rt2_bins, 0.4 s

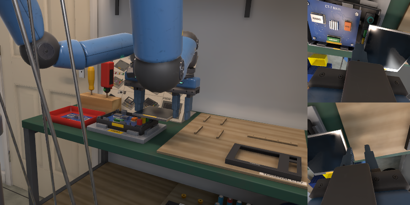R 495 -133 103, 0 -2 -100, 0 -100 2, 29. L 494 25 102, 0 0 -100, 0 -100 0, 0. Base. Camera -306 -431 357, 87 43 -25, 46 -89 4

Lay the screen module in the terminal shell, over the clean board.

0 137 191 128 128 128 128 174 137 191 128 128 128 128 255 128 128 128
